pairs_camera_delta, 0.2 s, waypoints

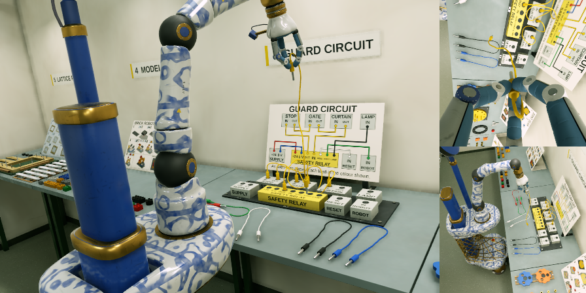R 218 -256 1123, 33 87 37, 76 -48 44, 7, tips 0 -10 145, 11 1 146, -10 9 147. Base. Camera 1322, -12 -96 -24

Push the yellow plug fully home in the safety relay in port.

position x=-31 y=+12 z=-29 rotation rx=-3.2 ry=-0.8 rz=+4.7 grip=+20 thumb thumb_x=+0 thumb_y=+25 thumb_z=-16 index index_x=-32 index_y=-13 index_z=-26 middle middle_x=+31 middle_y=-22 middle_z=-28 | base forward=+0 left=+0 turn_left=+0.0
